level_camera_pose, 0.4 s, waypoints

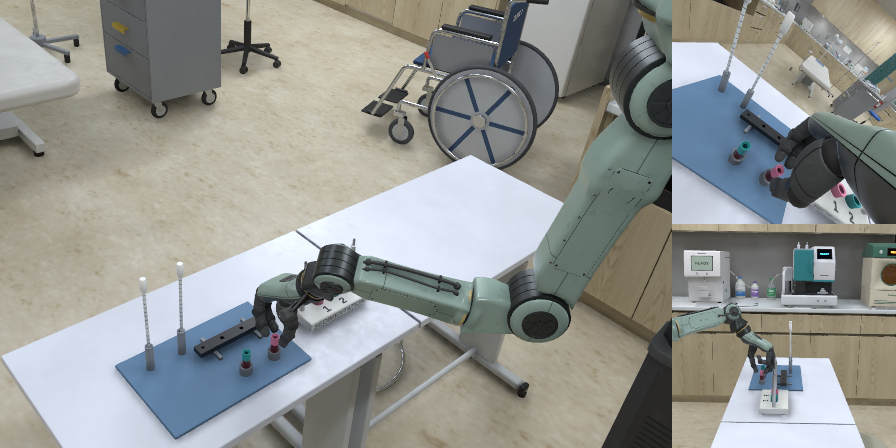R -30 939 987, 0 100 0, -68 0 73, 24, tips 20 34 148, 31 77 150, 8 77 150, -13 49 80. Camera 1742, 5 56 83, 100 -9 0
R493735497500600500432500573024t500500500i500500500m500500500r500500500

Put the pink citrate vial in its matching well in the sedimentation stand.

R493738497500600500431500573012t500505500i500492500m500492500
